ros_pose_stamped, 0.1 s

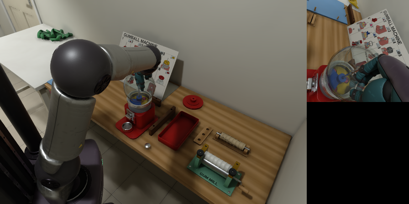R 341 356 266, 4 1 -100, -11 99 0, 0, tips 16 39 124, 24 54 125, 6 54 125, -10 43 56, -22 42 51. Base. Camera 264 -356 823, 13 73 -67, 98 -18 0
pose: {position: {x: 0.3410, y: 0.3556, z: 0.2663}, orientation: {x: -0.054, y: 0.998, z: 0.002, w: 0.022}}
gripper: {position: 0.0000}
thumb: {thumb_x: 0.0156, thumb_y: 0.0392, thumb_z: 0.1240}
index: {index_x: 0.0240, index_y: 0.0539, index_z: 0.1249}
middle: {middle_x: 0.0058, middle_y: 0.0537, middle_z: 0.1245}
ring: {ring_x: -0.0101, ring_y: 0.0425, ring_z: 0.0560}
little: {little_x: -0.0219, little_y: 0.0420, little_z: 0.0508}
base: {forward: 0.0000, left: 0.0000, turn_left: 0.000}

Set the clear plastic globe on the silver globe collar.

pose: {position: {x: 0.3417, y: 0.3549, z: 0.2647}, orientation: {x: -0.054, y: 0.998, z: 0.003, w: 0.022}}
thumb: {thumb_x: 0.0181, thumb_y: 0.0542, thumb_z: 0.1187}
index: {index_x: 0.0223, index_y: 0.0466, index_z: 0.1213}
middle: {middle_x: 0.0053, middle_y: 0.0455, middle_z: 0.1204}
ring: {ring_x: -0.0106, ring_y: 0.0421, ring_z: 0.0566}
little: {little_x: -0.0212, little_y: 0.0412, little_z: 0.0515}
base: {forward: 0.0000, left: 0.0001, turn_left: 0.000}
